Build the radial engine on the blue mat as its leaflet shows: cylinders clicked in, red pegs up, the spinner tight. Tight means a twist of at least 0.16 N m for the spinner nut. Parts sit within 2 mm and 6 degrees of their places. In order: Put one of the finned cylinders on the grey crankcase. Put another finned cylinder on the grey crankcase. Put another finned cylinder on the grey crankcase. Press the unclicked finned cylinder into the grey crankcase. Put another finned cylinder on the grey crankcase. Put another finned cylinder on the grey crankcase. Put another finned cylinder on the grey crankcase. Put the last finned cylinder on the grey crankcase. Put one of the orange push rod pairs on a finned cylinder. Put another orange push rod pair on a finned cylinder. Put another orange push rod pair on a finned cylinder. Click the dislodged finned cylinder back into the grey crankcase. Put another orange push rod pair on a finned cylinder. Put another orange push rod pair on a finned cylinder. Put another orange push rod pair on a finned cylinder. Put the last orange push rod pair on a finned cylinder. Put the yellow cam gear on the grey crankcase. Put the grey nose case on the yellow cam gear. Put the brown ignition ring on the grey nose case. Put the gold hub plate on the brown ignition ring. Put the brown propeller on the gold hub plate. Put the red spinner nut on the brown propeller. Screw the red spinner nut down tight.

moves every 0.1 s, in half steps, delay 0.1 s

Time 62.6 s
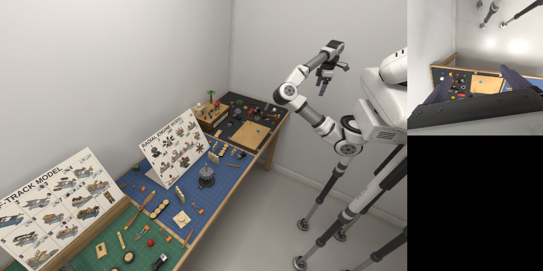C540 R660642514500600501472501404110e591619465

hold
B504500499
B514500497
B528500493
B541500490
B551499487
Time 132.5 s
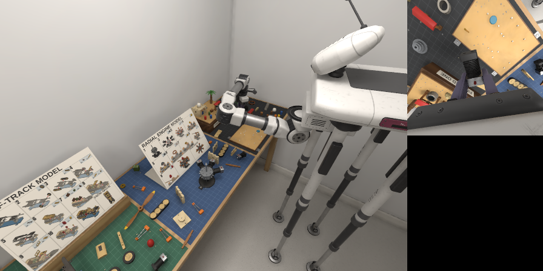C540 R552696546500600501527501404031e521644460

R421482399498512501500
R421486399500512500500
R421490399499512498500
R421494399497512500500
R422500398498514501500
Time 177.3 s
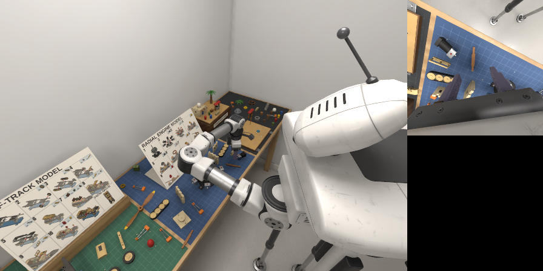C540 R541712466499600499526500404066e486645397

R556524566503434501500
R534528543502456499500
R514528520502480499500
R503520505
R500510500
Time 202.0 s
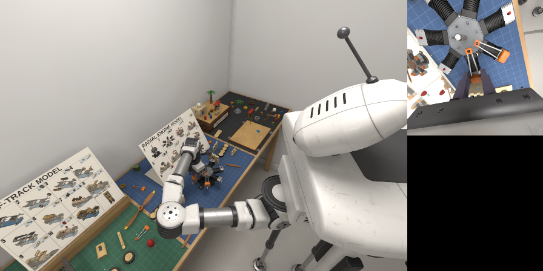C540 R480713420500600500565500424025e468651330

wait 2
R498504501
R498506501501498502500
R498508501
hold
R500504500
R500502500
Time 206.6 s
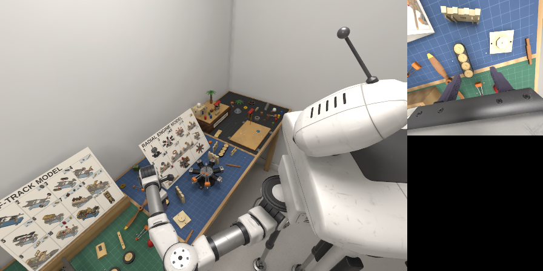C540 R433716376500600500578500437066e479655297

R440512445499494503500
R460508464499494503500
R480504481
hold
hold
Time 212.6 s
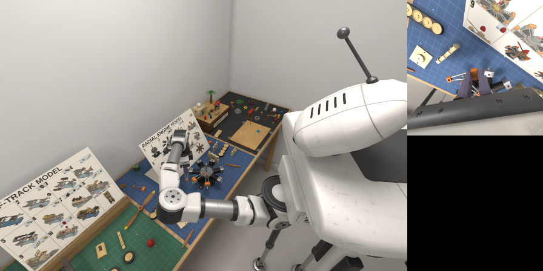C540 R473706435499600499473500596015e469641343

R568498594500464500500
R559508580500470500500
R545520561503478501500
R525526533503488501500
R508524512
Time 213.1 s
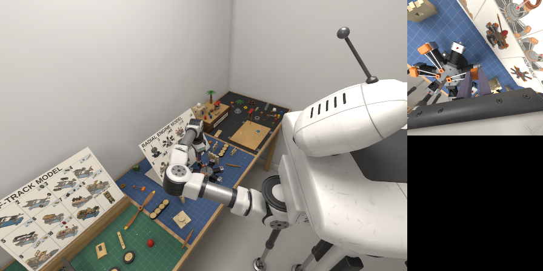C540 R484710451499600500454499589015e471641363

R500516500
hold
hold
hold
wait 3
R499502507499500498500
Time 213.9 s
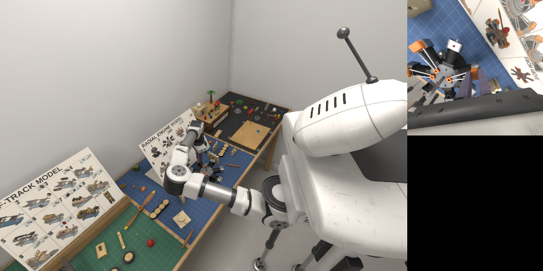C540 R484712451499600501454499589015e471642363

R499504512
R500506509499498498500
R499504503
R500502500500500500500
hold
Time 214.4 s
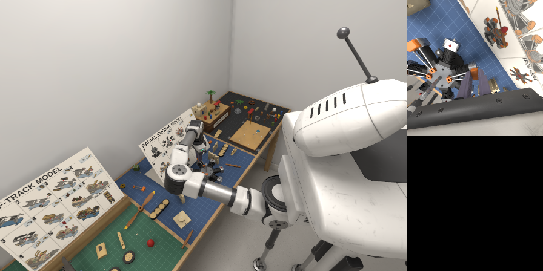C540 R484713453500600500453500588015e471643365

hold
R500502500
hold
R500504500
hold
R500502500
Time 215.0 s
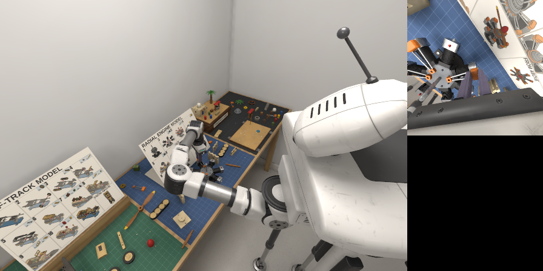C540 R484713453500600500453500588015e471643365

hold
hold
R500494500
R500486500
R500488500
R500494500
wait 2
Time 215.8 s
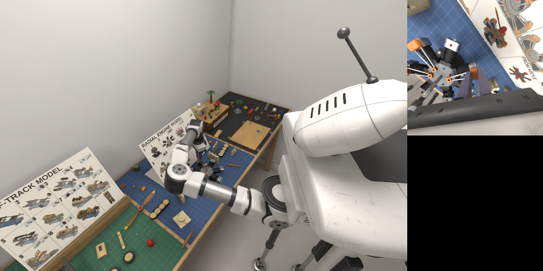C540 R484711453500600500453500588015e471642365

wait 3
R500504500500502500500
R502508499
R502508499
R500506500
hold
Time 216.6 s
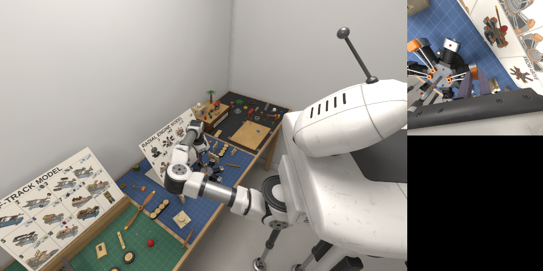C540 R484713453500600500454500589015e471643365

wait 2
R503500501
hold
R502502499
R500504500
hold
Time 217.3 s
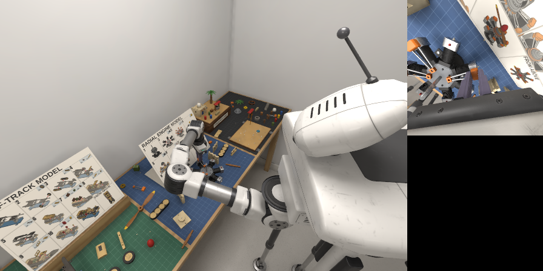C540 R485713453500600500454500589015e471643365

hold
hold
R500502500
R500504500
R500506500
R500508500
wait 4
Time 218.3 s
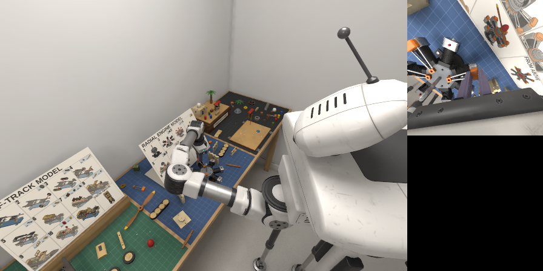C540 R485714453501600500454501589015e471644365

hold
hold
hold
R500498500
R500490500
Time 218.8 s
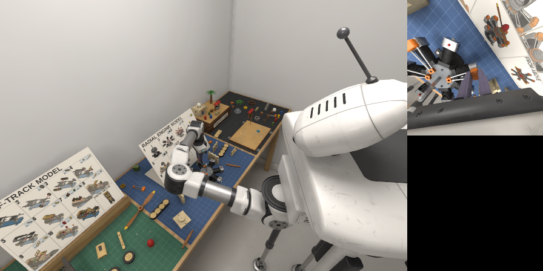C540 R485714453501600500454501589015e471644365

R500484500
R500486500
R500490500
hold
hold
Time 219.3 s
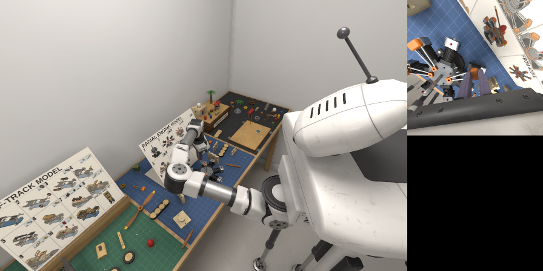C540 R485711453500600500454500589015e471642365

hold
hold
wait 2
R508498512500514500500
R519494526500530500500
R537490540501550502500
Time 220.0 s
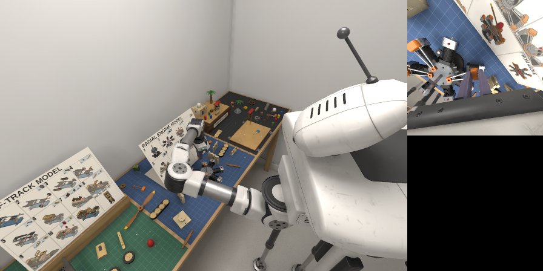C540 R488710457500600500468500595015e472643367

R552486544503570501500
R561484511503582501500e504508518
R558484472502582499500
R543498457502566499500
R531514463502546499500
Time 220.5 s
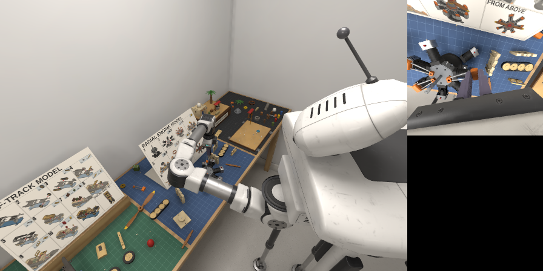C540 R502708455499600501534499594015e472644370

R516524479501524497500
R505524493
R501514497
R500506500
hold
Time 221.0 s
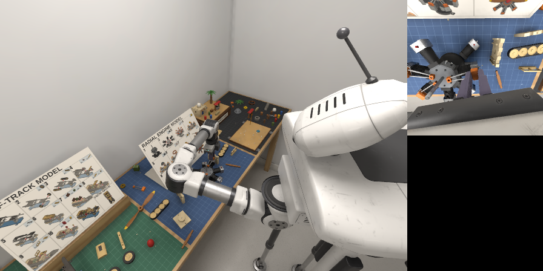C540 R503712453500600502540498591015e471646368

hold
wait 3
R500504500
R502506499
R502506499499500498500
R500506500
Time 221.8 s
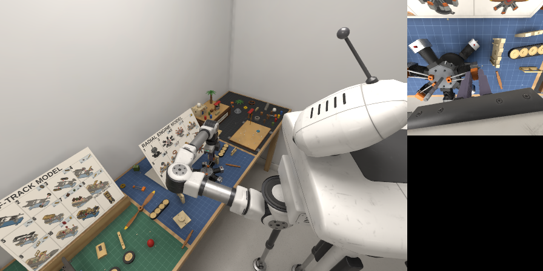C540 R503713453501600501540498592015e471647368

R500504500
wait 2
R500500500
R500502500
hold
R500504500
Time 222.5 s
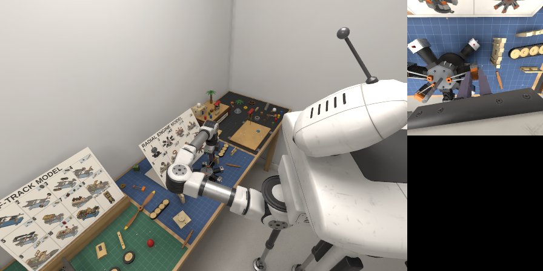C540 R503714453501600501540498592015e471647368

hold
hold
hold
R500502500
hold
R500504500
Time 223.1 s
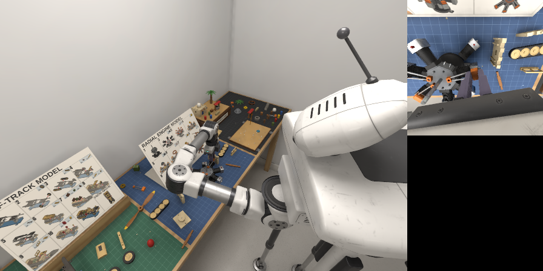C540 R503714453501600501540498592015e471647368

hold
R500502500
hold
hold
hold
hold
R500500500500500500512
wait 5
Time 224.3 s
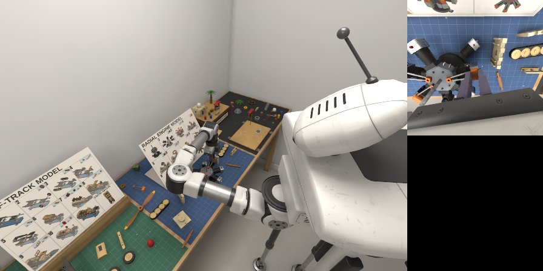C540 R503715453501600501540498592019e471648368

hold
hold
R500490500
R500470500
R495464507496516497539
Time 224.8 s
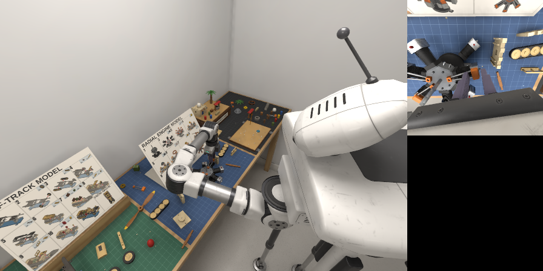C540 R503713453501600501540499592027e471646368

R484478521494548492500
R473502535489574486500
R465526542483590484500
R465536539482592486500
R466536534482584491500
